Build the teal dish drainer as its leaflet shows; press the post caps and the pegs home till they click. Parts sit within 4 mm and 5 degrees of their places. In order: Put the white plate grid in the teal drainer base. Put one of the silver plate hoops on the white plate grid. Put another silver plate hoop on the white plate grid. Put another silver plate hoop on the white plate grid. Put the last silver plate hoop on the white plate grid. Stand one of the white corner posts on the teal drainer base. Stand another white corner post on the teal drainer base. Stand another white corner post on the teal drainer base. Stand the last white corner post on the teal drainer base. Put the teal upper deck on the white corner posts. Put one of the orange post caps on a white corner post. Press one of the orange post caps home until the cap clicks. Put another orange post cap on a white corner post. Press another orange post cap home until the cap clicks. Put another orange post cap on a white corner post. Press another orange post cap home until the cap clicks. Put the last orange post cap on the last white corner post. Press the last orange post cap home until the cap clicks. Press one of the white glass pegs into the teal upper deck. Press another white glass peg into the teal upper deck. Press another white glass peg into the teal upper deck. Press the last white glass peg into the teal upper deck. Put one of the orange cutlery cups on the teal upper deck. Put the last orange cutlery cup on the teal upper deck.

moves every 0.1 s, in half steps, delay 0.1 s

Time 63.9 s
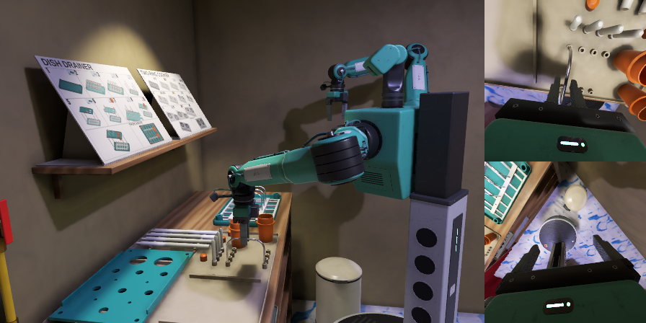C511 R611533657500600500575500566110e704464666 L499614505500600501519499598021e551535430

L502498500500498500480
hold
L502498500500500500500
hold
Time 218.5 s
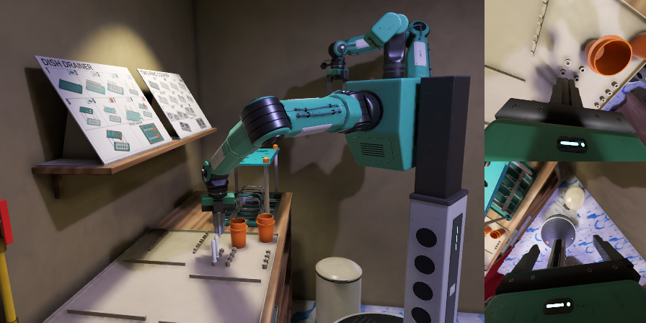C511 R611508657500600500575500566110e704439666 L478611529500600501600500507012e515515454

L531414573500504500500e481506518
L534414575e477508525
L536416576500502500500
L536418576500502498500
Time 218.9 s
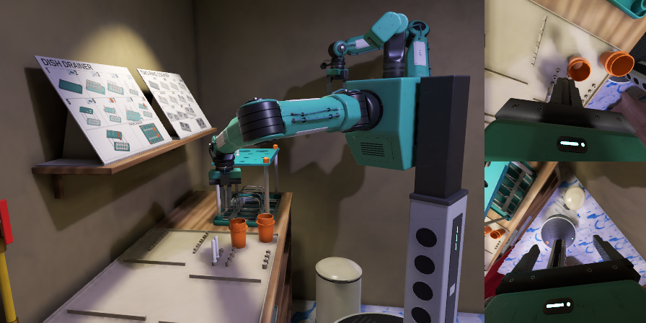C511 R611508658500600500575500566110e704439666 L485593544500600501600500505012e512516457

L536418578500504498500
L539420580
L539422582500502500500
L537426584e450492575
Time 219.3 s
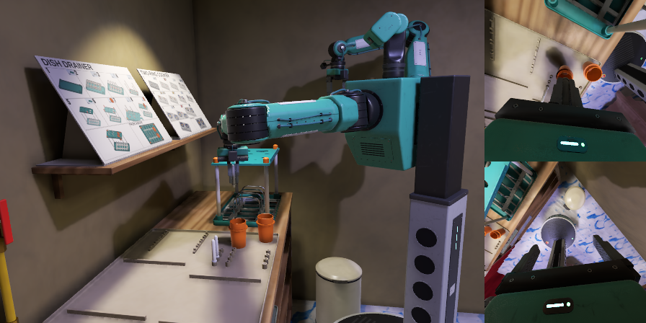C511 R611508657500600500575500566110e704439666 L492576561500600500600500503012e504517466

L538432588502502500500e450488586
L539438594e454488595
L540446598500502500500e456486607
L541452602500504500500
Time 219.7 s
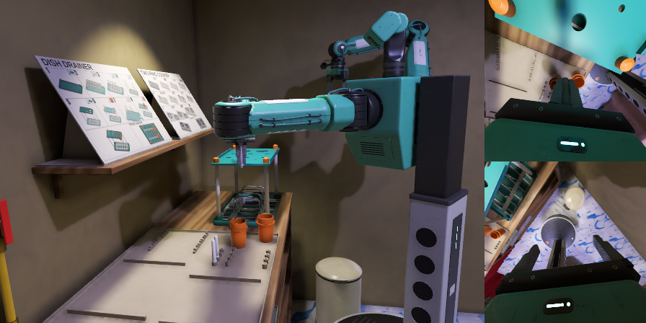C511 R611508657500600500575500566110e704438666 L500562579500600501600500502012e494515484

L539458602
L540466606
L540472606
L540480608500502500500e490482622
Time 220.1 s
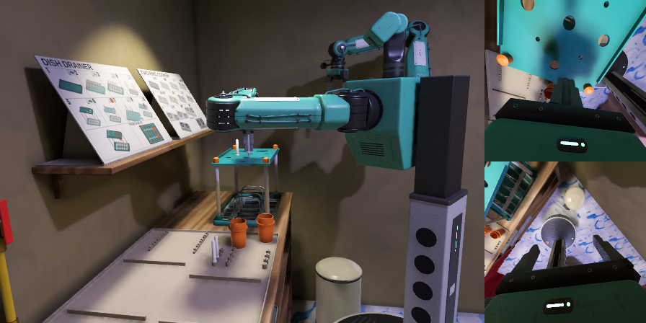C511 R611508658500600500575500566110e704438666 L507555601500600500600500500012e487512508

L538486609
L538496607
L535506603502502502500
L529522582
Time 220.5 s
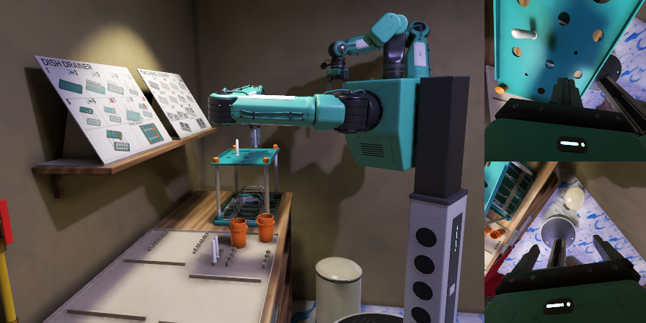C511 R612508658500600500575500566110e704439666 L515553624500600499600500499012e487509533

L519532555
L509532527
L503528505
L499516496
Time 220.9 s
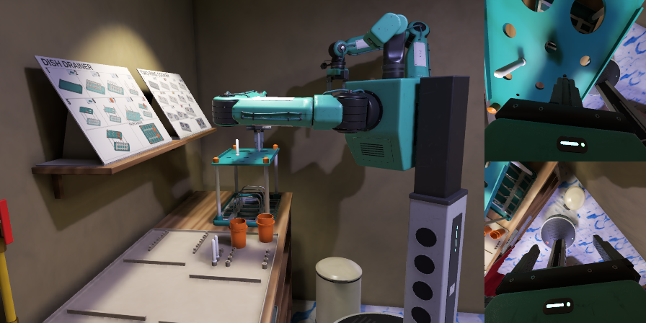C511 R612508658500600500575500566110e704439666 L519559635500600500600500499012e489512547

L501508496
hold
hold
hold
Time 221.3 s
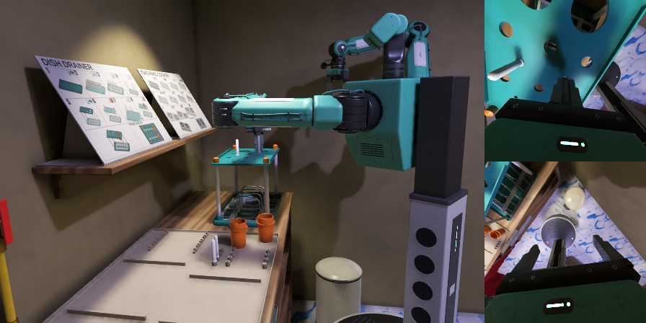C511 R612508658500600500575500566110e704439666 L519561634500600500600500499012e488513546

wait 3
L500498498
L499498496
hold
hold
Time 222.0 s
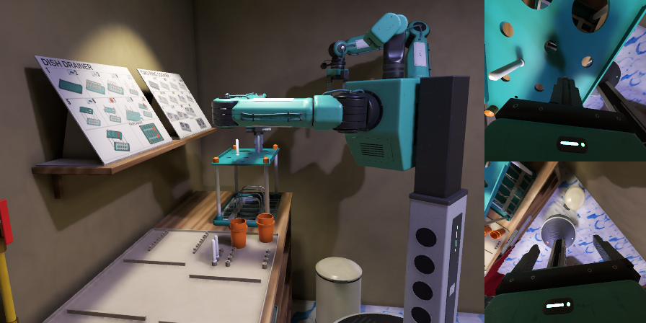C511 R612508658500600500575500566110e704439666 L518561634500600500600500499012e488513546

hold
L502500498
L502502498
L502506498
L502508500
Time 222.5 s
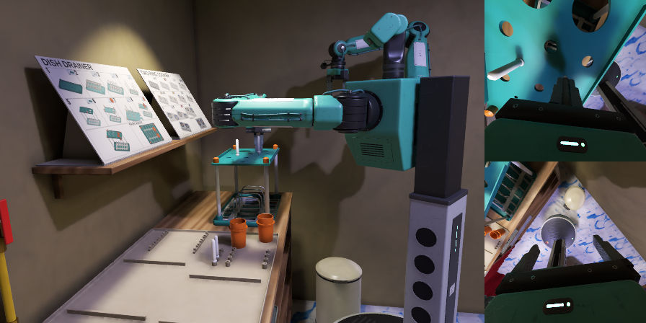C511 R612508658500600500575500566110e704439666 L518561634500600500600500499012e488513546

L502510500
L502510498e500498502
L502510498
hold
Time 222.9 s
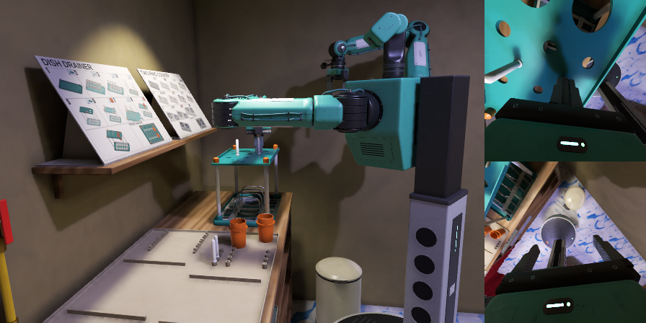C511 R612508658500600500575500566110e704439666 L518563634500600501600500499012e488514546

hold
L500506498
hold
L500510498
L500518498
L499524496
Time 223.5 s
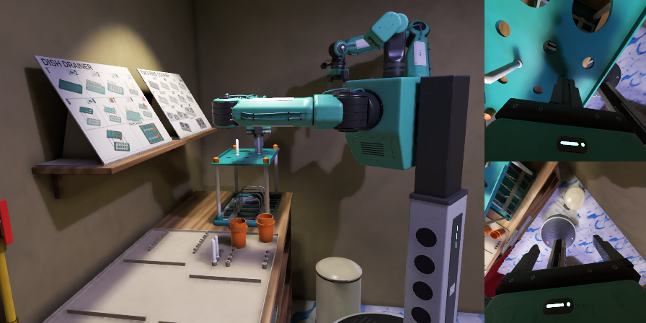C511 R612508658500600500575500566110e704438666 L518563634500600501600500499012e488513546

L499530496
L497536496
L498540498
L497540496
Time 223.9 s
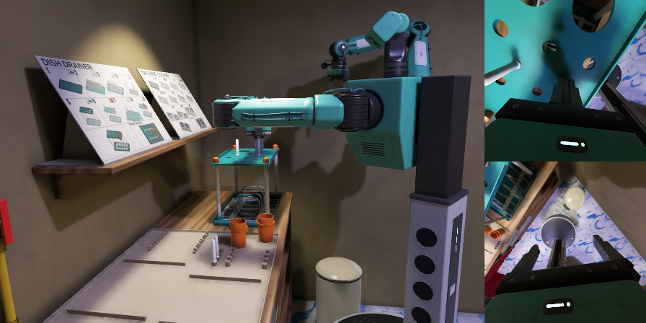C511 R612508657500600500575500566110e704438666 L518565634500600501600500499012e488514546

hold
L497540496
hold
hold
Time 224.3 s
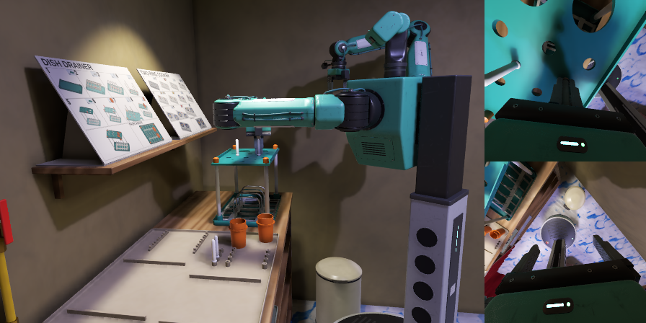C511 R612508657500600500575500566110e704438666 L518565635500600501600500499012e488515546

hold
L501518494
L503504493
L501498496
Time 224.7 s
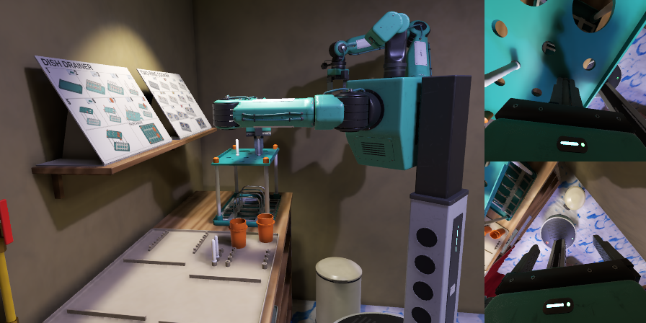C511 R612508658500600500575500566110e704438666 L518565634500600501600500499012e488515546

L503498495498500500510
hold
L503496495
hold
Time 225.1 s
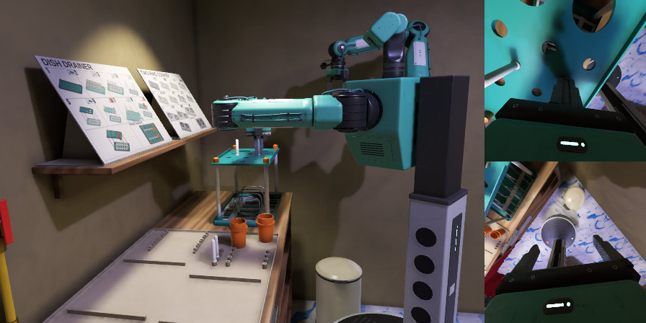C511 R612508658500600500575500566110e704438666 L518565634500600501600500499012e488515546

hold
hold
L502496500
L502480498
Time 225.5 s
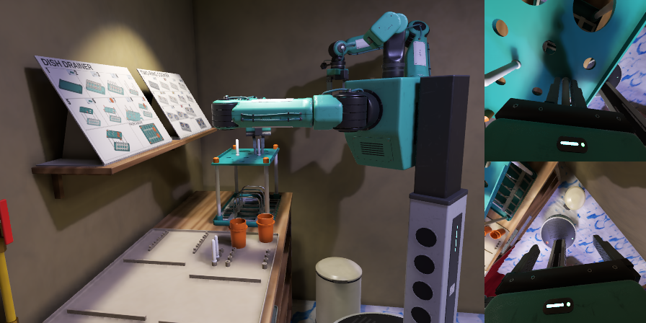C511 R612508658500600500575500566110e704438666 L518565634500600500600500499022e488515546

L502462498
L502450498
L502444500
L502442500e504470507
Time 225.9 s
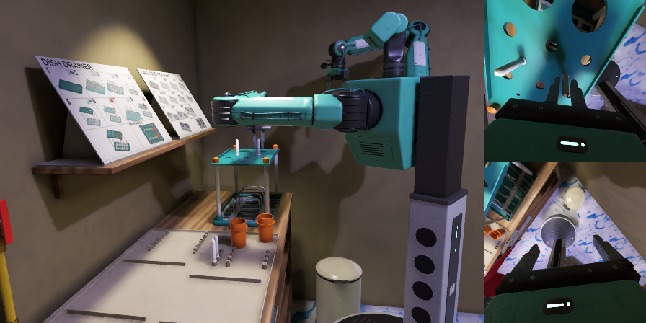C511 R612508658500600500575500566110e704438666 L518557634500600500600500499022e488512546

L502442500e503470504
L501442496e502474502
L498444490e502478498
L490462469e498482478
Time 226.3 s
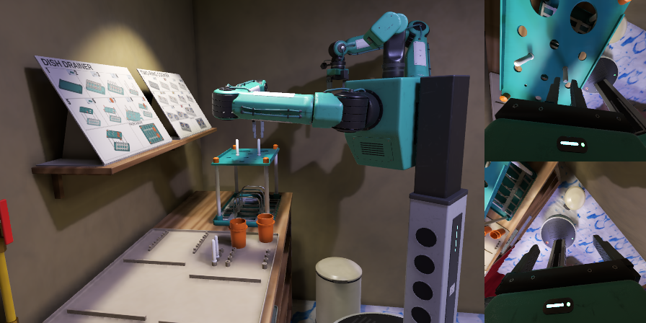C511 R612508658500600500575500566110e704438666 L518545634500600500600500498022e489506546

L483484444
L473512418500498500500
L466532403
L463546397500498500500
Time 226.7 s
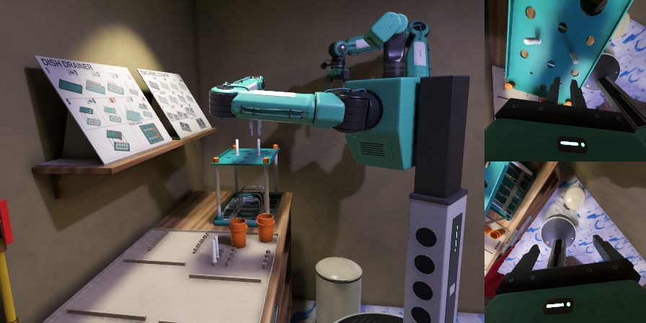C511 R612508658500600500575500566110e704439666 L514544621499600500600501499022e487505536

L465550399
L468550400498498500500
L468552402
L468554402500498500500e519520394
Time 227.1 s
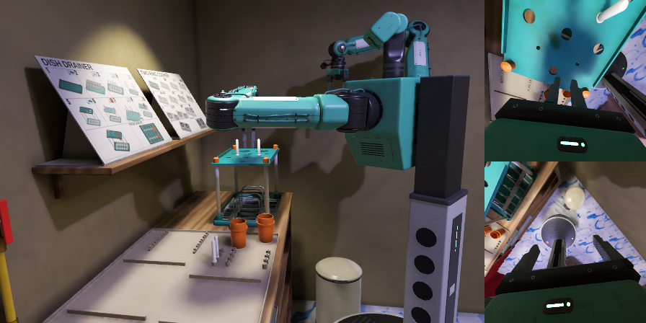C511 R611508657500600500575500566110e704439666 L506554600499600500600501500022e487511513

L466556403500498500500e526518395
L468556402e532514398
L468558402500498500500
L468556404500496500500
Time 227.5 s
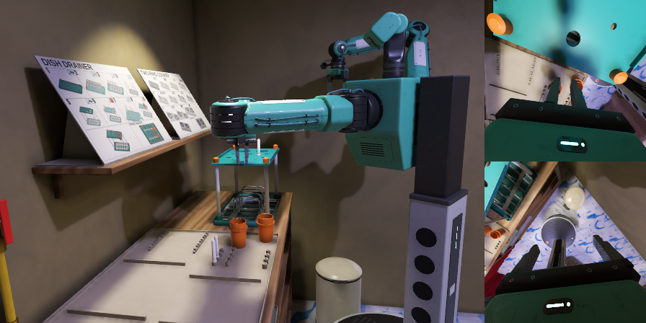C511 R611508657500600500575500566110e704439666 L498567580500600501600500502022e492515490

L469558406
L469560406498498500500
L469560406
L469558406500498500500
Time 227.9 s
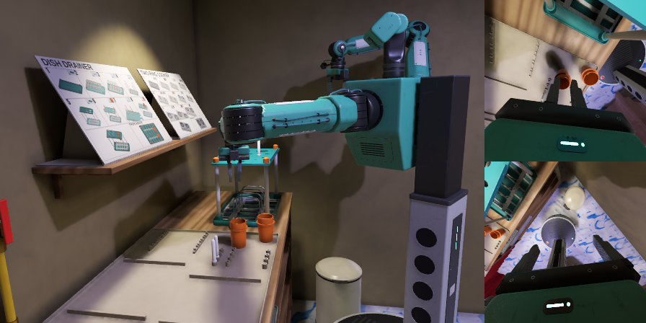C511 R611508657500600500575500566110e704439666 L491580561500600500600500504022e502517470

L468558404
L468560404500498502500
L469560406500498502500
L469560408500496500500
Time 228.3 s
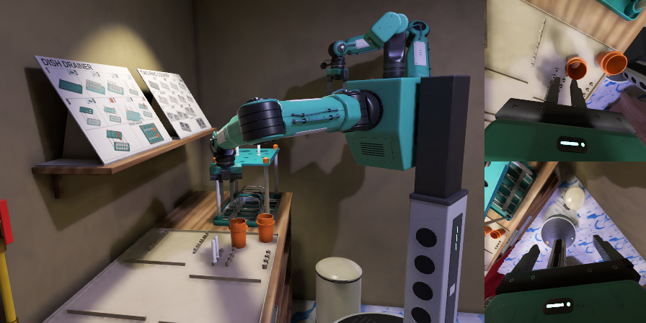C511 R611508657500600500575500566110e704439666 L484593541500600501600500505022e512516456

L469558408
L473552418e525496474
L477544429
L484530450500498502500
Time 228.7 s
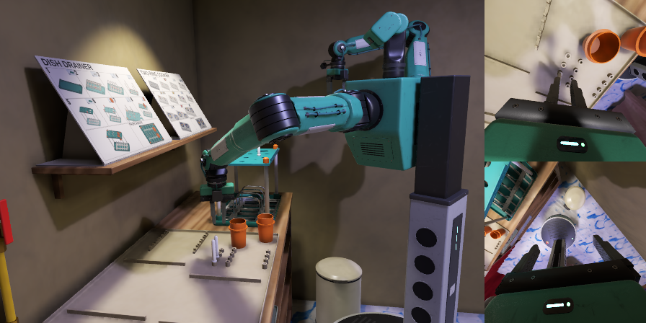C511 R611508657500600500575500566110e704439666 L477605523501600501600499507022e520513449

L492518469
L497506486
L501502494
hold
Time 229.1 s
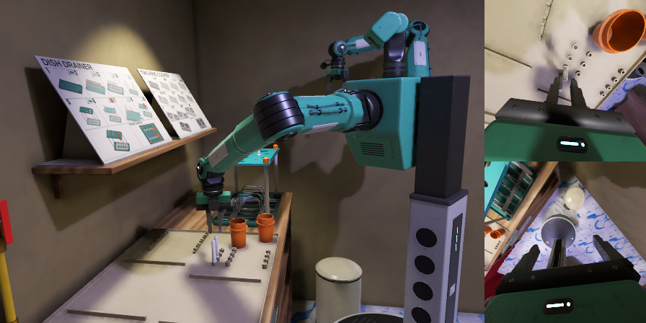C511 R611508657500600500575500566110e704439666 L475609517500600501600500507022e522513447

L502498500
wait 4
L503496504
hold
hold
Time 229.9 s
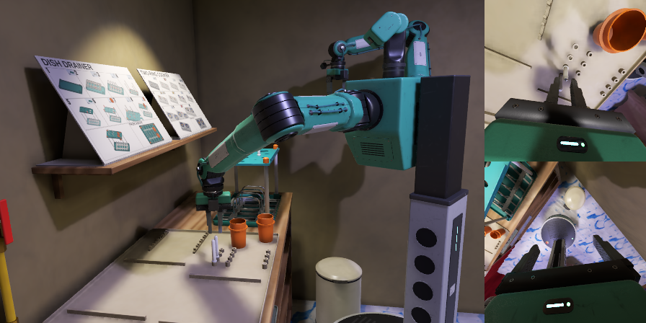C511 R611508657500600500575500566110e704439666 L475609517500600501600500507022e522513447

L504498499
hold
L504500499
L502516500
L502536502
